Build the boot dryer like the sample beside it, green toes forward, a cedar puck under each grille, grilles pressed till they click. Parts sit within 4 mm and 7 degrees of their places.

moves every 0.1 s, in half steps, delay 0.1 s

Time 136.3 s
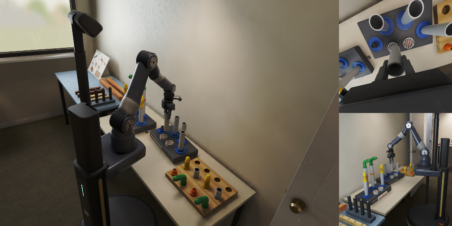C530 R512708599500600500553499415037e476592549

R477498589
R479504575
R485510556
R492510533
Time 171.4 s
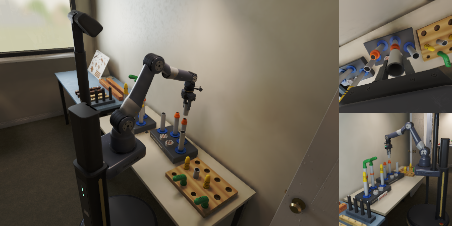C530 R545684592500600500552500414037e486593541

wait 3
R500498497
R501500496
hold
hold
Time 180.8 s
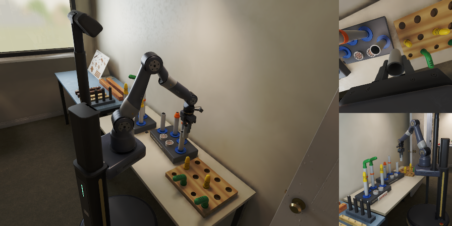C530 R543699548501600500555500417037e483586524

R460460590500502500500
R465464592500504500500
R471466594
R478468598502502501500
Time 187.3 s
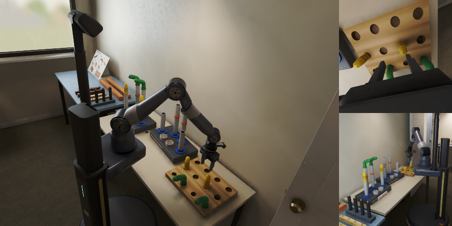C530 R577731494500600501560500420059e518612501

R510520485498500499500
hold
hold
hold
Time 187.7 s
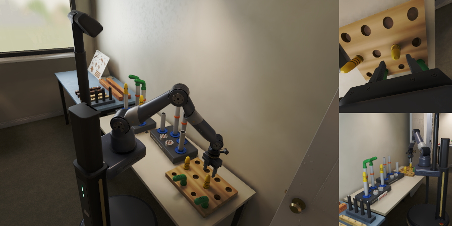C530 R580736489500600500560500420059e522616498

hold
R500536500
R501572498
R501580498
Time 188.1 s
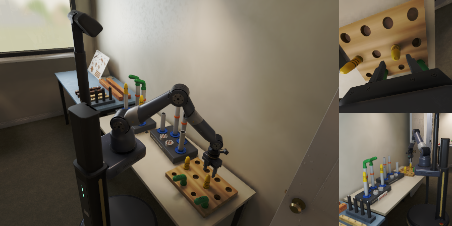C530 R580739489500600500560500420059e523618498

R500566497
R497554500
R499540502
R499520502
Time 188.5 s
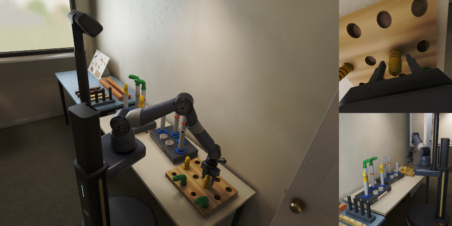C530 R580754489500600500560500420059e529629497

R497506500
hold
hold
R500498500500500500464
hold
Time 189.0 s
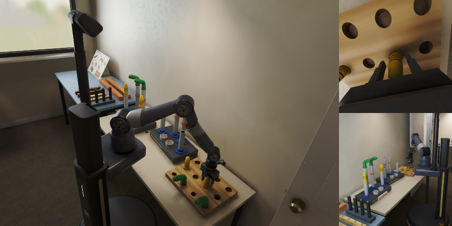C530 R580757489500600500560500420059e530631497

hold
hold
hold
hold
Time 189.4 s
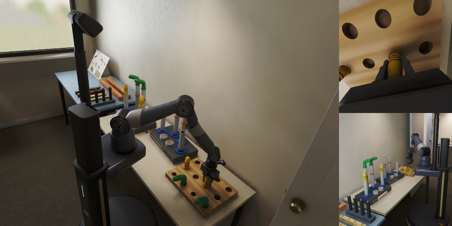C530 R580757489500600500560500420034e530631497

R497494500
R497468500
R499438502
R496426507
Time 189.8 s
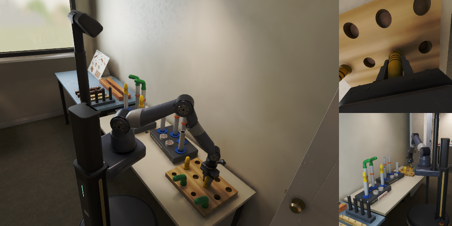C530 R580755489500600500560500420032e529629497

R488428519
R476432540500502500500
R466432560500504500500
R459436573
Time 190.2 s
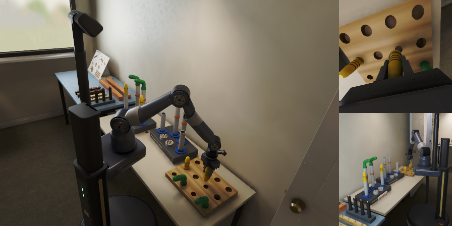C530 R578739494500600500560500420032e522617501

R457440576500502500500
R457442576500504500500
R457444576
R458444578502502501500
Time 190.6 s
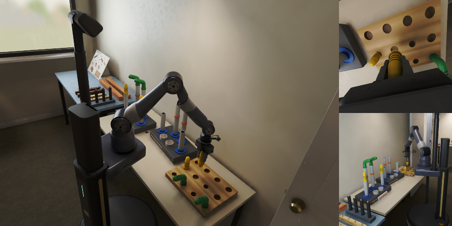C530 R570727508501600500558499419032e512604510

R457442579502504501500
R457444579
R455444578500502500500
R457444579500504500500
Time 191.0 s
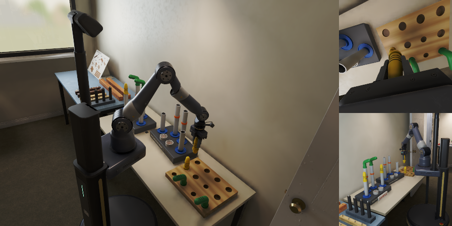C530 R560713528500600500556500417032e501595518

R457444579
R457442579502502501500
R457446576502504501500
R459452573
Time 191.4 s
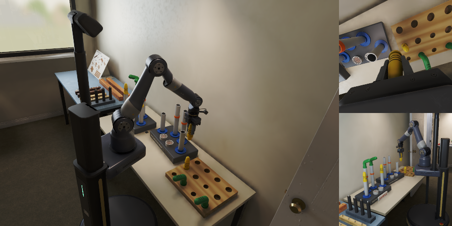C530 R550701546500600500554500416032e489589524

R465460567500502500500
R472478553
R478494540
R487502521
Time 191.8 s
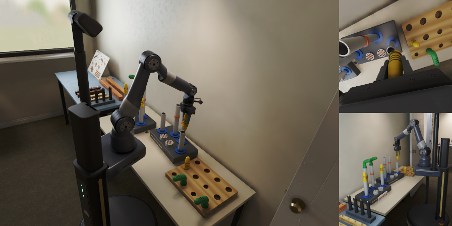C530 R543693560501600500552499415032e482586528

hold
hold
hold
hold
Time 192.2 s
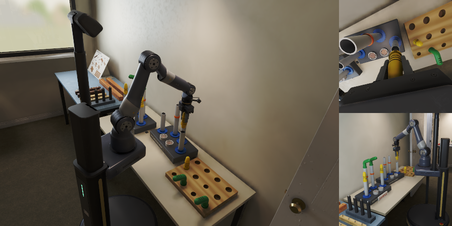C530 R541693564500600500552500415032e481586529

hold
R501500498
hold
R500500497
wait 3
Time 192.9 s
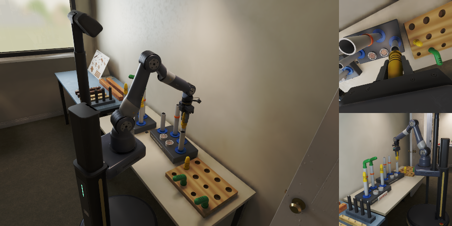C530 R541693564500600500552500415032e481586529

R499518502
R499538502500502500500
R499538502
R500530500
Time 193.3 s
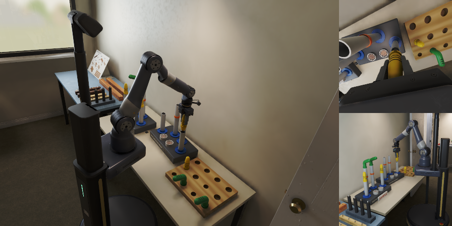C530 R541699564500600500552500414032e483588530

R500522500
R498522499
R498522499
R498522499
